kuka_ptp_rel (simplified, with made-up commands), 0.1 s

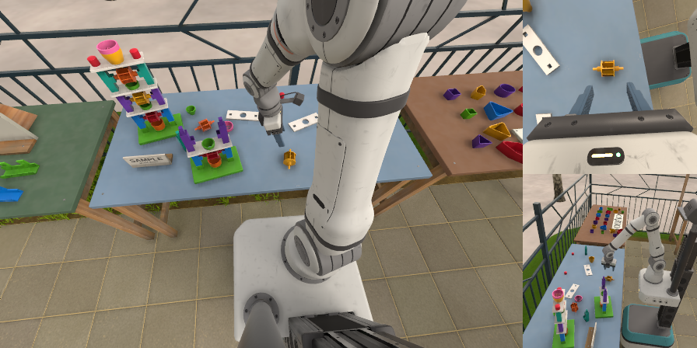R joints -17 14 126 -22 51 -50, 432 42 172, -5 -33 -94, -99 14 1, 58. Torso joints 410. Base. Camera -11 145 704, 49 -4 -87, -8 -100 0

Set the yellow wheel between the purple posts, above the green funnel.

PTP_REL {A1 1.19, A2 2.05, A3 0.82, A4 -2.01, A5 -2.26, A6 1.88}
